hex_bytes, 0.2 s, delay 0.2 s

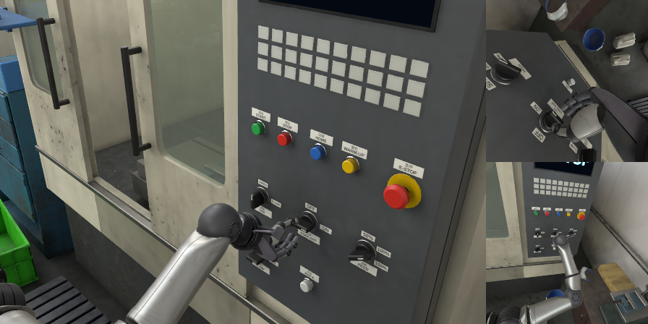R 98 550 744, 71 0 70, 0 100 0, 26, tips 13 20 105, 18 59 106, 4 59 105, -10 60 102. Camera 1777, 0 47 88, 100 0 0

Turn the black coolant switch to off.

7FE8067FD800800800AB6800800800800800800800800800800800800
